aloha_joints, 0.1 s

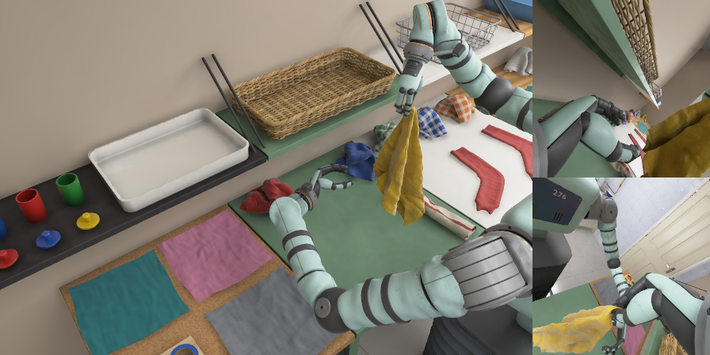R joints 89 25 -22 84 151 -137 22, 437 1 443, 0 0 -100, -35 94 0, 0, tips 10 32 105, 16 41 105, 2 38 105. L joints 40 32 -20 75 147 -72 28, 527 85 233, -48 -88 1, -88 48 0, 45, tips 13 -11 104, 18 -68 105, 4 -69 105. Torso joints 238. Base. Camera -129 776 1028, 63 -43 -65, -58 -81 -4
[0.696, 0.567, -0.355, 1.318, 2.564, -1.259, 0.483, 0.56, 0.013, -0.011, 0.104, 0.018, -0.068, 0.105, 0.004, -0.069, 0.105, 1.545, 0.431, -0.387, 1.474, 2.639, -2.392, 0.389, 0.00, 0.010, 0.032, 0.105, 0.016, 0.041, 0.105, 0.002, 0.038, 0.105, 0.238, 0.000, 0.000, 0.000]

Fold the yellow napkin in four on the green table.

[0.703, 0.562, -0.354, 1.296, 2.584, -1.292, 0.473, 0.56, 0.013, -0.010, 0.104, 0.018, -0.068, 0.105, 0.004, -0.068, 0.105, 1.536, 0.425, -0.372, 1.484, 2.646, -2.404, 0.343, 0.01, 0.014, 0.048, 0.099, 0.016, 0.032, 0.101, 0.004, 0.034, 0.103, 0.238, 0.000, 0.000, 0.000]
